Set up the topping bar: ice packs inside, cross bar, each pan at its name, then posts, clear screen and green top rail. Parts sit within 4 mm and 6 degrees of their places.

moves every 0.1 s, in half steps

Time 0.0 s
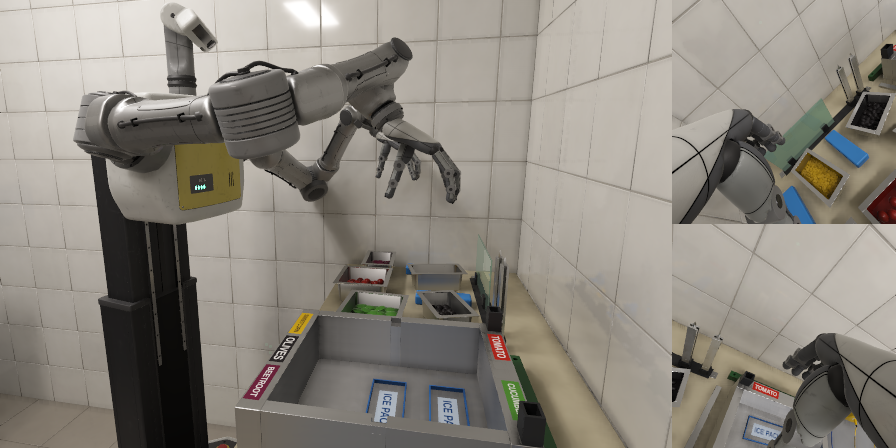C512 R541527460500600500591500459104t509490633i525612635m507613635r489613631e472491397 L547531592500600500409500541104t509510633i525388635m506387635r489387631e475542640

R496498499 L496498499
R496492499 L496492499
R496480499e502484502 L496480499e502482500
R498464498e502466502 L498462498e502464500
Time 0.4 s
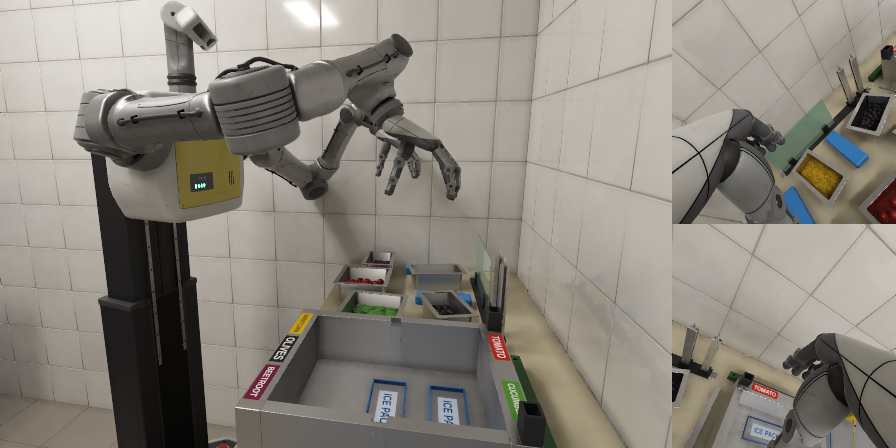C512 R541525460500600500591500459104t509490633i525612635m507613635r489613631e472490397 L547528592500600500409500541104t509510633i525388635m506387635r489387631e475541640

R496448501e503454504 L496448499e504450499
R496444499e503450504 L496442499e506448501
R496448499e503454504 L496446501e506452499
R498454498e502456502 L498452500e504454499
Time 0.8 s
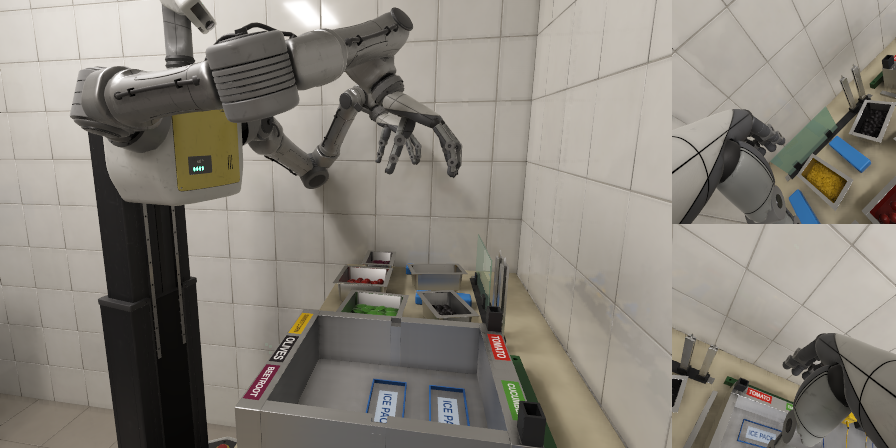C512 R541514460500600500591500459104t509490633i525612635m507613635r489613631e472480397 L547517592500600500409500541104t509510633i525388635m506387635r489387631e476531640

R498458500e502460502 L498458498e502458500
R496460499e502462502 L498460498e500460500
R496470499e500468502 L496470499e495468497
R496484499 L496484499
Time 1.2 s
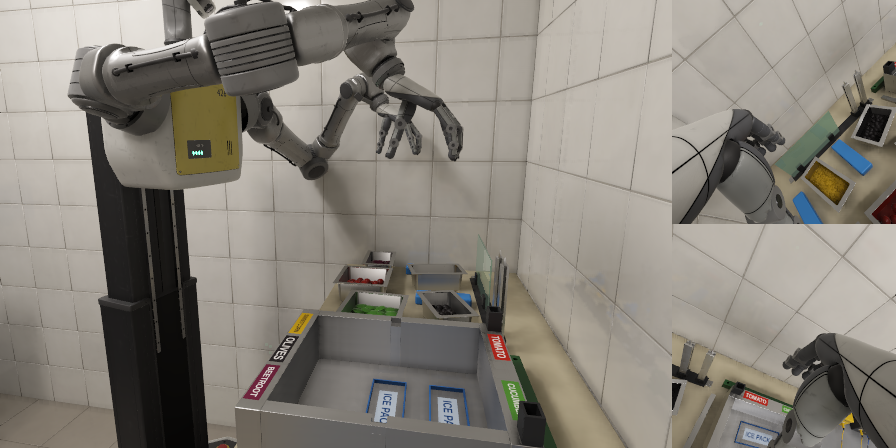C512 R541507460500600500591500459104t509490633i525612635m507613635r489613631e472472397 L547511592500600500409500541104t509510633i525388635m506387635r489387631e475523640

hold
hold
hold
hold
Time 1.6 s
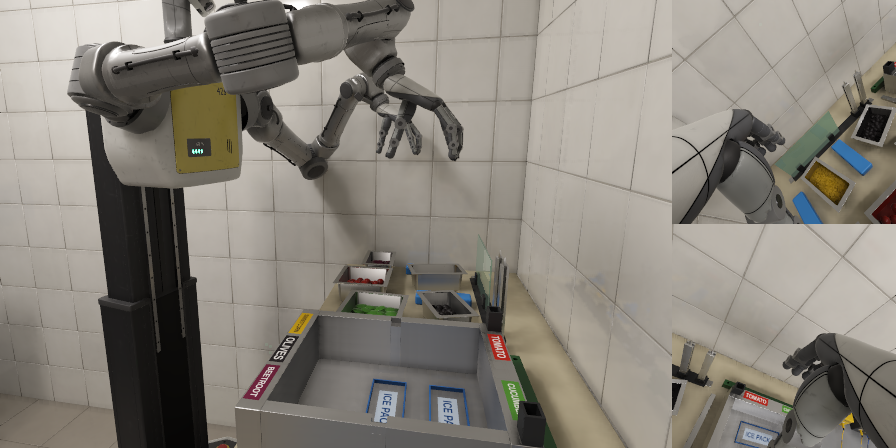C512 R541507460500600500591500459104t509490633i525612635m507613635r489613631e472471397 L547511592500600500409500541104t509510633i525388635m506387635r489387631e475522640

hold
L491508493500502502500
L483534482502508512500
L471570468502514524500
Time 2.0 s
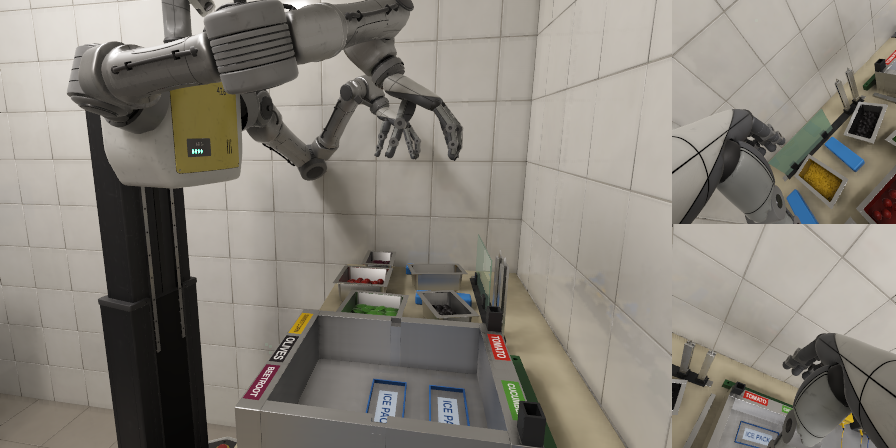C512 R541507460500600500591500459104t509490633i525612635m507613635r489613631e472471397 L545516590494600501411494545104t509510633i525388635m506387635r489387631e474523640

L453606454501522534500
L428638440499528545500
L399658430498534555500
L363668421495540563500
